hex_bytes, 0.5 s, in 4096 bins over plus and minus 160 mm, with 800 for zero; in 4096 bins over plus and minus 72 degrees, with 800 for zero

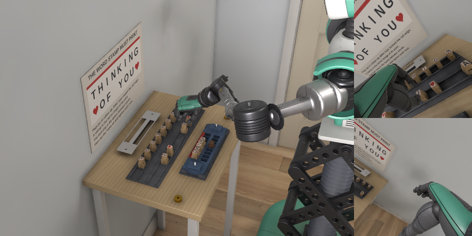R 243 661 1635, 0 100 0, -93 0 38, 96, tips 15 -12 123, 21 106 124, 4 106 125, -13 107 122, -28 104 102. L 27 1036 1362, -16 99 6, 92 17 -36, 10, tips 15 -30 124, 16 -65 125, 7 -44 75, -10 -40 66, -21 -39 60. Base. Camera 1939, 0 60 80, 100 0 0

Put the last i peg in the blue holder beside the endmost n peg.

8008008008008008000008008008008008008008008008008008008008008008007FE83C8F980080280EE6D800800800800800800800800800800800800800800800800800800
